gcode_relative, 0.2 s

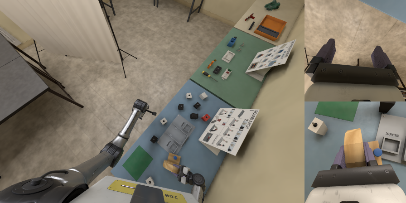R 64 -186 914, 16 76 -63, 99 -14 7, 40. L 431 123 984, 1 -2 -100, -93 37 -2, 94. Base. Head 10 68. Camera 216 10 1802, 37 7 -93, 17 -98 0

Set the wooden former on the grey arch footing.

T1 G91 G1 X0.0 Y0.4 Z12.7 A0.0 B0.0 C0.3 S29.9
